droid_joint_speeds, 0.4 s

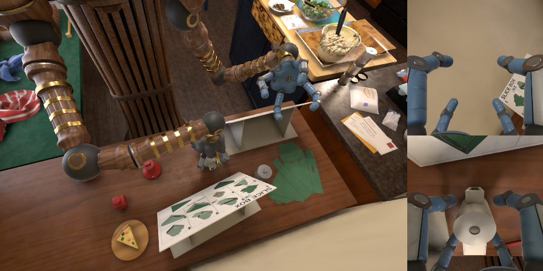R joints -3 71 -91 96 71 -91 -126, 474 240 71, 0 0 -100, -70 -71 0, 105, tips 0 -63 179, 62 0 179, 0 62 179, -62 0 179. L joints -70 -23 125 132 106 -65 55, 518 459 460, 84 -51 19, -53 -85 4, 125, tips 0 73 179, 72 0 179, 0 -72 179, -72 0 179. Torso joints 352. Base. Camera 796 88 927, -44 16 -88, 29 96 3

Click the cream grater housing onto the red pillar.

[0.00, 0.00, 0.00, 0.00, 0.00, 0.00, 0.00, 0.57, 0.000, 0.031, -0.001, -0.032, 0.000, -0.001, 0.000, -0.033, -0.001, 0.032, 0.000, -0.001, 0.00, 0.00, 0.00, 0.00, 0.00, 0.00, 0.00, 0.36, 0.000, 0.000, 0.000, 0.000, 0.000, 0.000, 0.000, 0.000, 0.000, 0.000, 0.000, 0.000, 0.000, 0.000, 0.000, 0.000]
